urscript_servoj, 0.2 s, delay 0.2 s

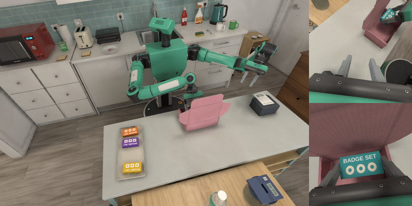R joints 87 15 -72 94 -130 96 71, 685 10 109, 63 1 -78, -1 -100 -1, 98. L joints 79 48 -35 84 -85 102 -25, 657 332 234, 30 -54 -79, -87 -48 0, 44. Torso joints 459. Base. Camera 1289 -340 842, -72 11 -69, 23 97 -8
servoj([1.5223, 0.2608, -1.2650, 1.6480, -2.2694, 1.6744, 1.2476]) # right
rq_move(29) # right
servoj([1.3763, 0.8414, -0.6038, 1.4707, -1.4854, 1.7741, -0.4354]) # left
rq_move(153) # left
set_torso([0.459])
set_base([0.000, 0.000, 0.0000])

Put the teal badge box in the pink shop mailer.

servoj([1.4368, 0.2095, -1.3406, 1.5800, -2.3688, 1.5783, 1.2801]) # right
rq_move(49) # right
servoj([1.3764, 0.8413, -0.6040, 1.4714, -1.4854, 1.7741, -0.4343]) # left
set_base([0.000, 0.000, -0.0008])
